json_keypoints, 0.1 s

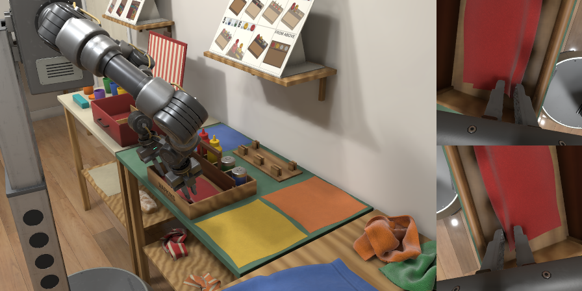R 373 -257 53, 26 22 -94, 95 13 30, 16. L 345 -69 54, 31 -9 -95, -95 -14 -30, 16. Base. Camera -45 -1450 842, 36 82 -44, 91 -42 -3
{"right": {"points": [341.5, -283.5, 166.1, 356.2, -259.3, 48.1, 390.2, -254.6, 58.8]}, "left": {"points": [307.5, -58.1, 167.7, 327.7, -71.8, 48.8, 361.6, -66.7, 59.4]}, "base": [0.0, 0.0, 0.000]}

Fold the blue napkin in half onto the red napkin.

{"right": {"points": [345.3, -282.7, 172.6, 352.9, -259.4, 53.7, 387.5, -254.5, 62.3]}, "left": {"points": [312.1, -57.9, 173.8, 324.7, -72.1, 54.0, 359.2, -67.0, 62.4]}}
